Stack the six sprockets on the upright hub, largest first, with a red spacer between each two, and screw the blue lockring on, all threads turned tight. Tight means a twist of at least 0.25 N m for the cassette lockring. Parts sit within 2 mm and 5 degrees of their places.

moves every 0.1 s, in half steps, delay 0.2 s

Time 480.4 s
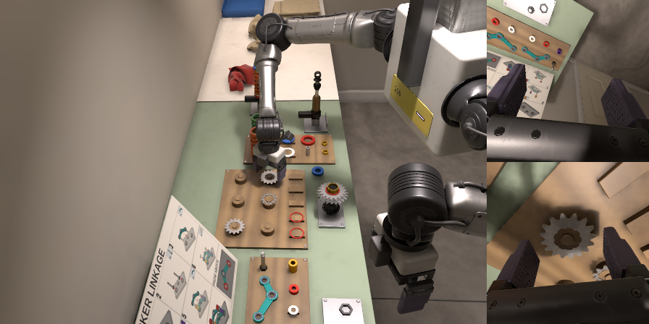C540 R508752532500600500582500443080e517655596 L552655356500600500519500402094e631623344

R500516500
R499514498
R500512500
R500510500
hold
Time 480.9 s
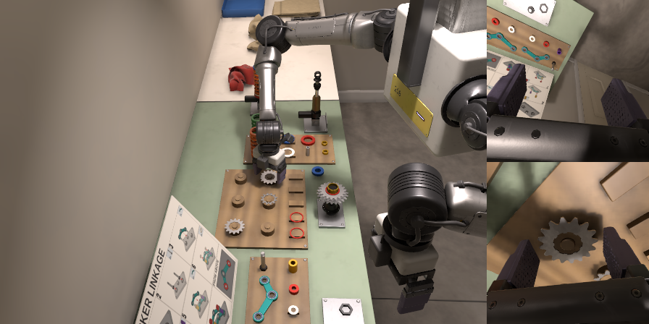C540 R507755532500600500582500443080e517657595 L552655356500600500519500402094e631623344

hold
hold
R500500500500500500476
hold
hold
hold
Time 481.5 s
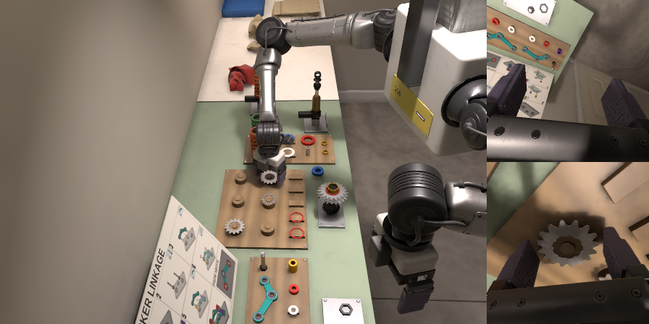C540 R507756532500600500582500443077e517658594 L552655356500600500519500402094e631623344

hold
hold
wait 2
R500490500
R500476500
R503454497502498499500
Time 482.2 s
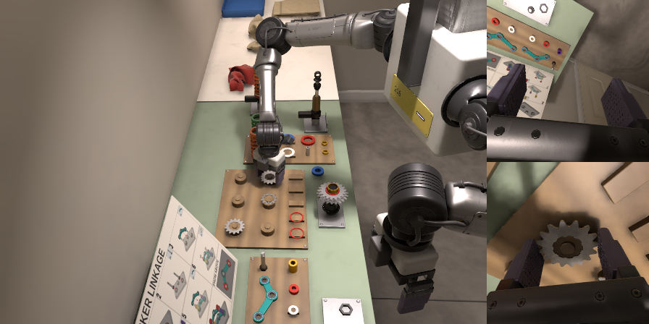C540 R508756532500600500582500443068e517658595 L552655356500600500519500402094e631623344

R512436490501496498500
R530422473503492497500
R548420457503492497500e484458482
R566432441504490499500
R577446434505490496500
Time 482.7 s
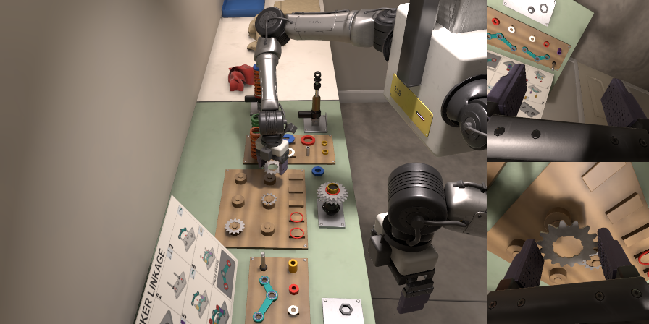C540 R515737525501600502585500447068e515649595 L552655356500600500519500402094e631623344

R584462430505490496500
R585472426503492497500
R587484425503492497500
R588490424503492497500
R585496427503492497500
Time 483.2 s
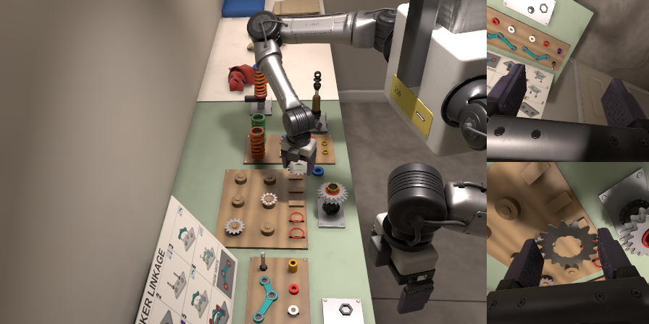C540 R537729507503600506589500454068e508649576 L552655356500600500519500402094e631623344

R577500434503492497500
R560504449503494497500e496520414
R541510463502496499500
R521514479
R510516491500498500500
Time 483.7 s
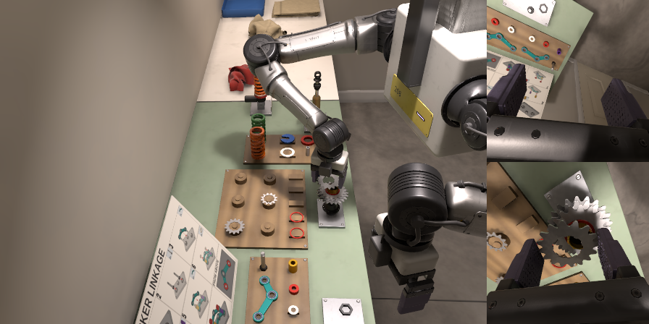C540 R552730494504599509591500459068e505655552 L552655356500600500519500402094e631623344

R502510499
hold
hold
hold
R500504500
R500508500
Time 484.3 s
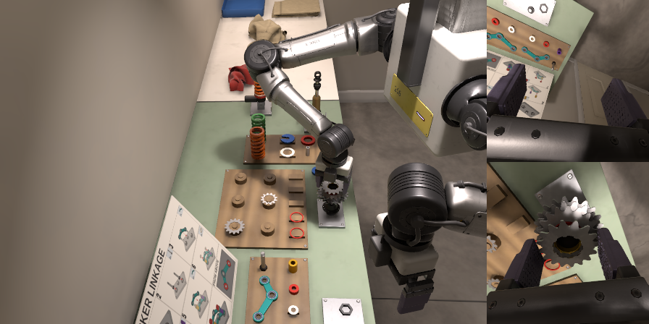C540 R553732493504599509591500459068e506657550 L552655356500600500519500402094e631623344

hold
R501504502
R501502504
R502502506
R501502504496498501500
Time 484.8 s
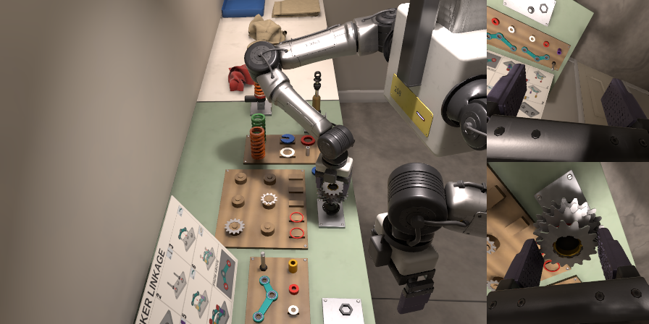C540 R553733493504599509591500459068e506658550 L552655356500600500519500402094e631623344

R501504504492498502500
R501506502489500505500
R501506502487500506500
R500506500
R500504500
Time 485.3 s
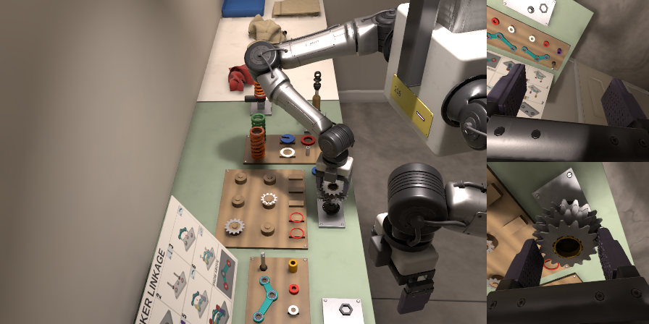C540 R553734493501600501592500460068e506660553 L552655356500600500519500402094e631623344

hold
hold
R500500500
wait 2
R500504500
R500508500
R500510500
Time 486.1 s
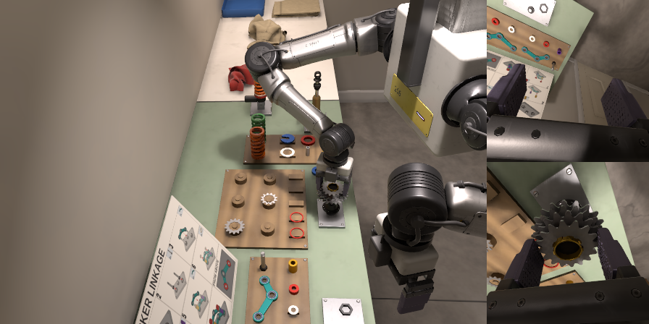C540 R553735493501600500592500460068e506660554 L552655356500600500519500402094e631623344

R500506500498500501510
R499502498498500501508
hold
hold
hold
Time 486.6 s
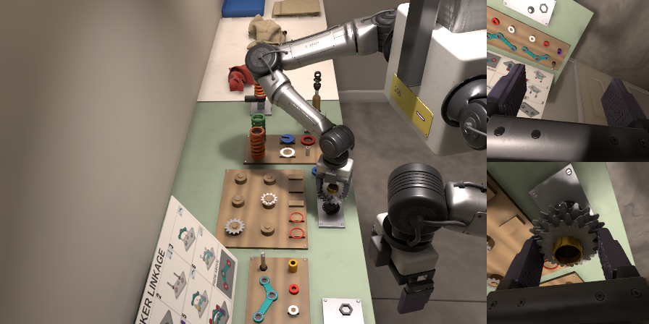C540 R553736493500600499592499460070e507661554 L552655356500600500519500402094e631623344

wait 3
R500492500
R500482500500500500478
R498466501
R494454500
R480448495
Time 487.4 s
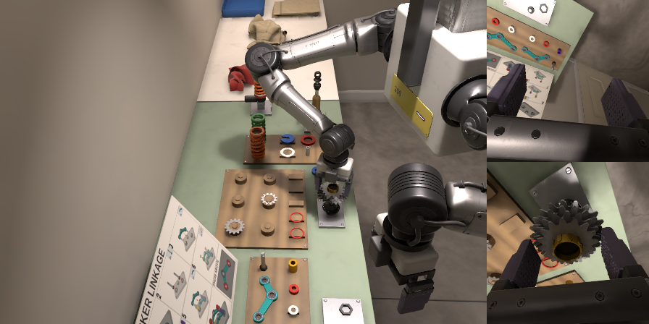C540 R553734493500600499592499460076e506659554 L552655356500600500519500402094e631623344

R460450491502498499500
R433468484
R415494481500498500500
R415524479500498500500
R424548482500496500500
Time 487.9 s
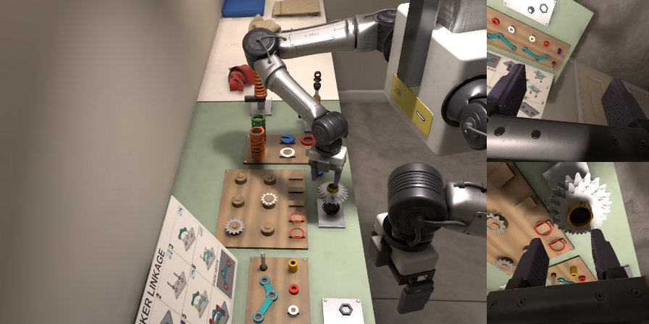C540 R543723490501600500592500461054e505648557 L552655356500600500519500402094e631623344

R444574487
R460588491
R477592494499498502500
R489584497
R496566499500498500500
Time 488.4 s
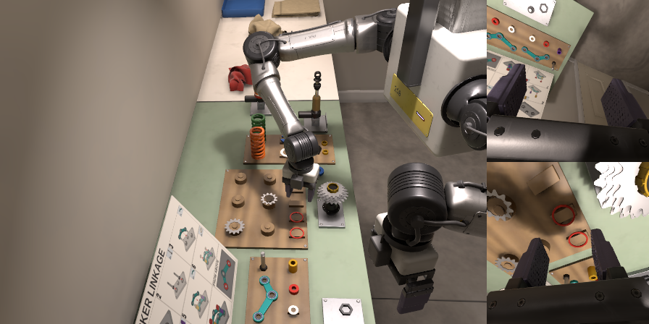C540 R527742487500600500593500463054e506658556 L552655356500600500519500402094e631623344

R498546501
R498530501500498500500
R500520500
R502512499
hold
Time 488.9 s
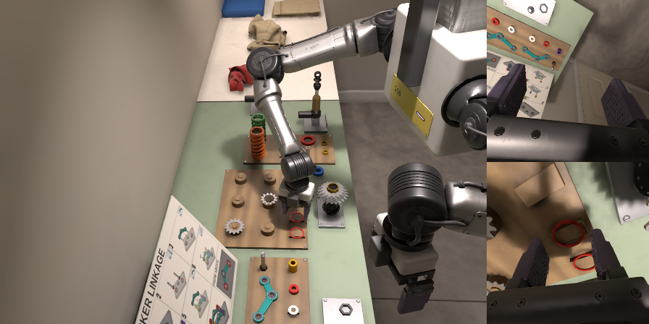C540 R526754486501600500594500465054e508665554 L552655356500600500519500402094e631623344

hold
hold
R500504500
R500510500
R500514500
R500514500
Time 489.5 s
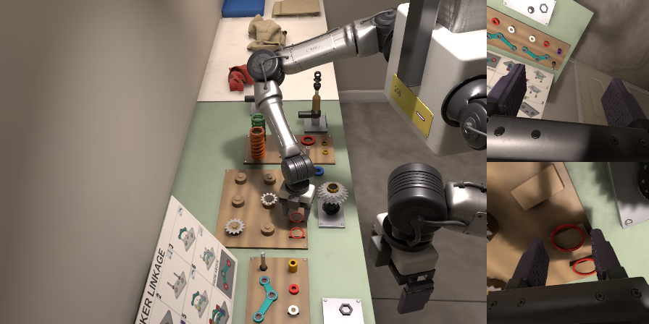C540 R526755486500600500594500465054e508667554 L552655356500600500519500402094e631623344

R500510500
R500508500
hold
hold
R500500500500500500477
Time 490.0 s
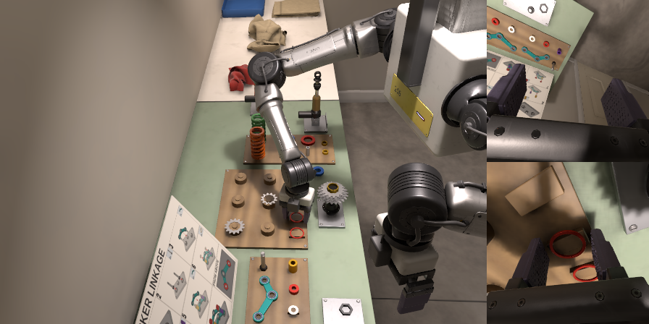C540 R526758487500600500594500465054e509668554 L552655356500600500519500402094e631623344

hold
hold
hold
hold
hold
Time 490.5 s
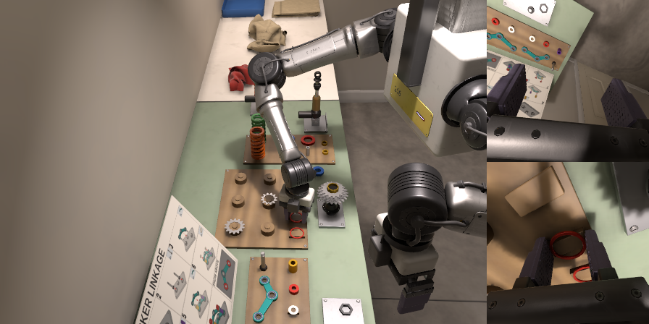C540 R526758487500600500594500465041e509668554 L552655356500600500519500402094e631623344

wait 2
R500490500
R500478500
R500460500502500499500
R504442501504500499500
R516420504506500498500
R529406508506500498500e486436502
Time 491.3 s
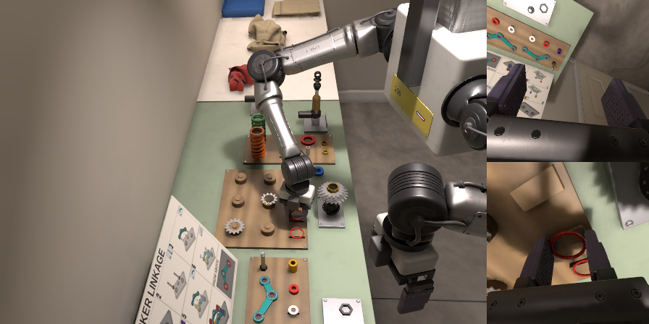C540 R527750487501600501594500465041e507663554 L552655356500600500519500402094e631623344

R551410512508500498500
R571426517507500496500
R587454519507500496500
R587480519506500498500
R573496514506500498500
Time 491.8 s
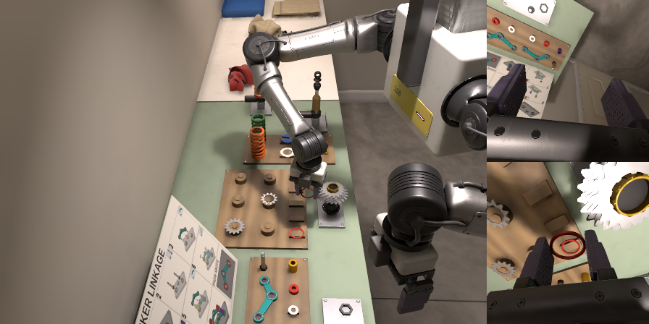C540 R541730490503600507594500465041e505652554 L552655356500600500519500402094e631623344

R553504510
R529508506501500498500
R516512504501500498500
hold
R502504499
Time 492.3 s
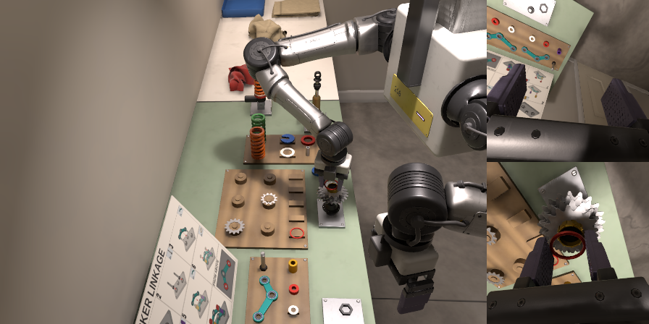C540 R553730492504600509594500465041e505656549 L552655356500600500519500402094e631623344

hold
hold
R499504502
R499506502
R501506502
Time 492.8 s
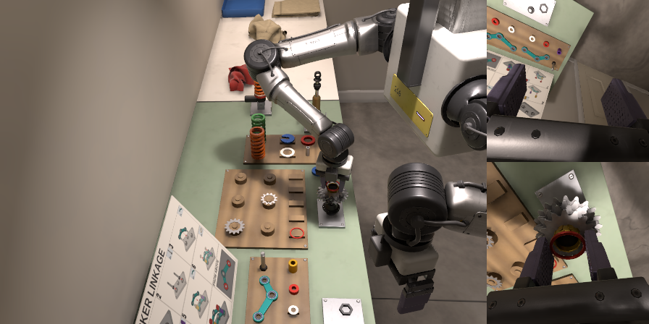C540 R553732493504599510594500465041e506656549 L552655356500600500519500402094e631623344

R501504502
R501502504
R502502506
R503502503496500501500
R502504501491500505500
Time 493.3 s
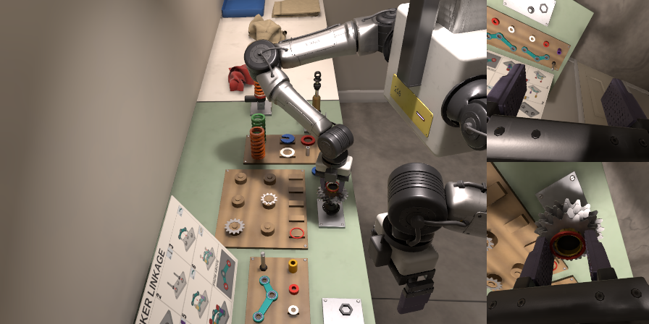C540 R553733493504599509594500465041e506657550 L552655356500600500519500402094e631623344

R501506502487500506500
R501508502487500506500
R500506500492500502500
R500506500
hold
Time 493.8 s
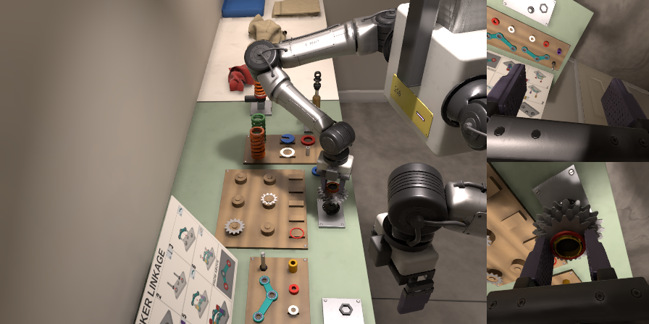C540 R553734493500600500594500465041e506659554 L552655356500600500519500402094e631623344

hold
hold
R499502498
R499506498
R500506500
R501504502500500500510
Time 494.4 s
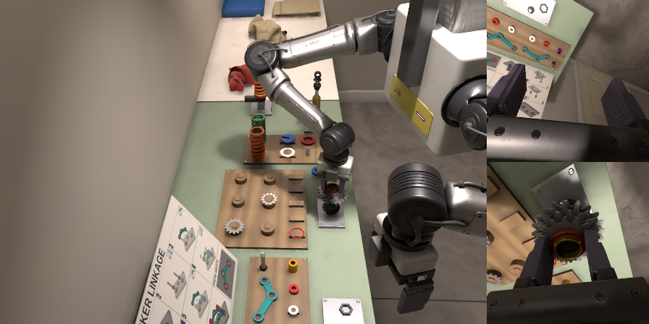C540 R553735493500600500594500465041e506659553 L552655356500600500519500402094e631623344

R500502500500500500509
hold
hold
hold
hold
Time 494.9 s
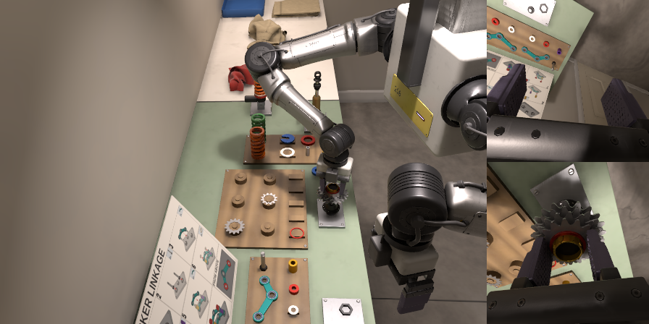C540 R553735493500600500594500465050e506660553 L552655356500600500519500402094e631623344

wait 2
R500492500500500500522
R500482500
R496464499500504500500
R487452498500506500500
R462450492500510500500
R436460487500514500500
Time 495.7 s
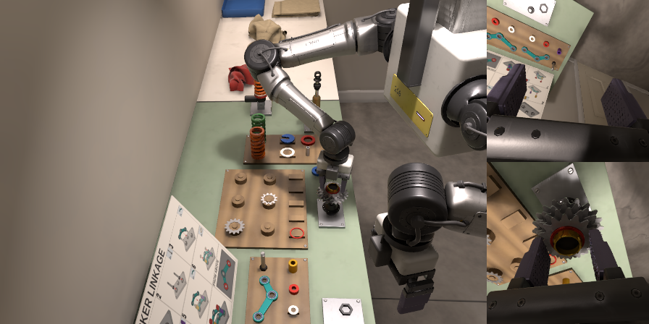C540 R552729493500600500593500463050e505655554 L552655356500600500519500402094e631623344

R412476484500516500500
R401490481500518500500
R394500481500518500500
R394502479500518500500
R394506479500518500500e499490498
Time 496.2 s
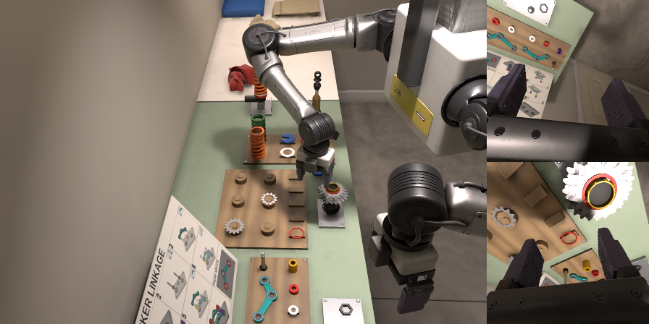C540 R531723489501600500586500450072e505648560 L552655356500600500519500402094e631623344

R396508478501518502500
R396514478499518502500
R398520480498518501500
R401528481500518500500
R403538480501518502500
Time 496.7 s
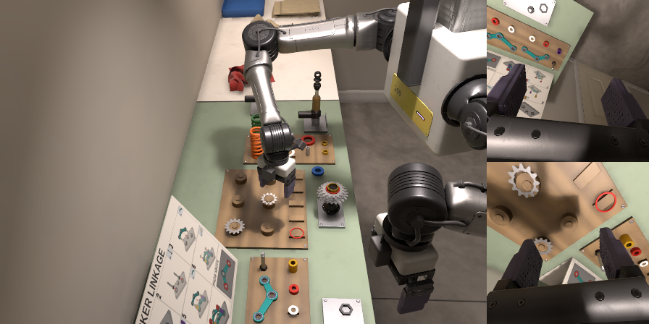C540 R506725484500600500578500438072e505648559 L552655356500600500519500402094e631623344

R411552482501518502500
R420564484500518500500
R440574486500516500500
R460576491499514502500
R480566495499510502500
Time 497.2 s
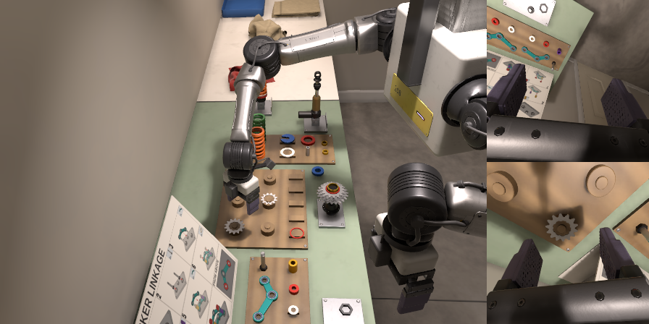C540 R482738479501600500567499426072e506659548 L552655356500600500519500402094e631623344

R491550498501508502500
R496534499
R499524498500504500500
hold
hold
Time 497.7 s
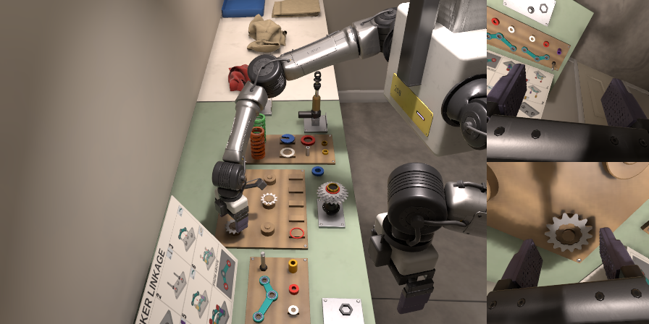C540 R478752478500600500561500421072e509667543 L552655356500600500519500402094e631623344

R500500500
hold
R500502500
R502506499500498500500
R502512499
R502516499
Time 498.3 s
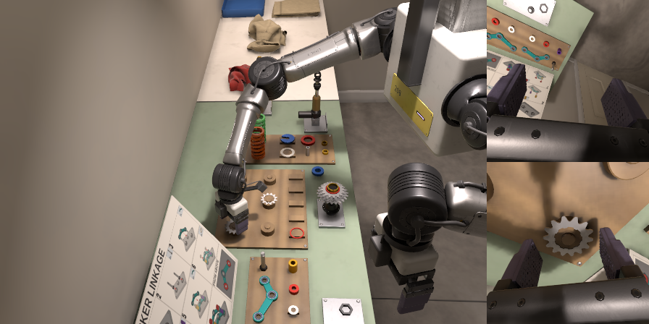C540 R478753478500600500561500421072e509668543 L552655356500600500519500402094e631623344

R500516500
R498512501
R498508501
hold
hold
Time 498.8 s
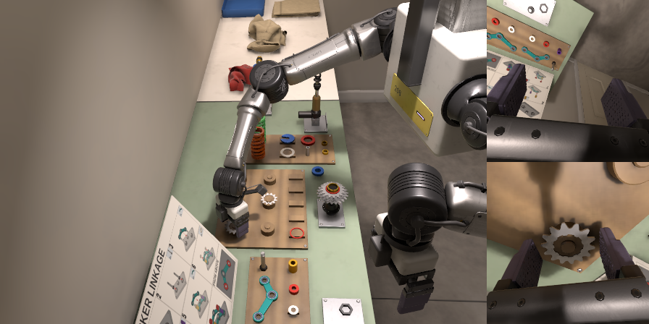C540 R478756478500600500561500421072e510670542 L552655356500600500519500402094e631623344

R502500499501500502477
hold
hold
hold
hold
